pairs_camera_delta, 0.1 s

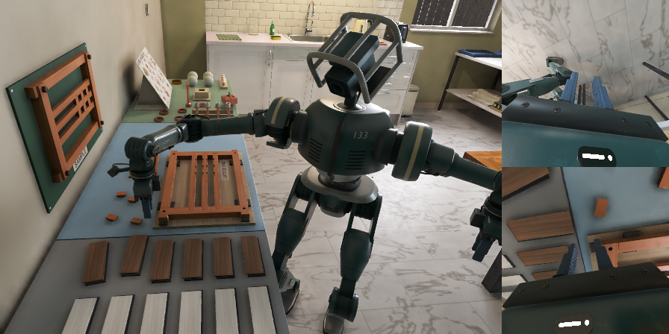R -312 132 999, -4 87 50, -18 -50 85, 32. L 579 216 837, -5 86 50, -49 42 -77, 28. Base. Camera 712, 5 -86 -50

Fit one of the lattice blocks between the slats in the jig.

R: position x=-4 y=-1 z=+1 rotation rx=+0.0 ry=+0.9 rz=+0.5 | L: position x=+0 y=+0 z=+0 | base forward=+0 left=+0 turn_left=+0.0
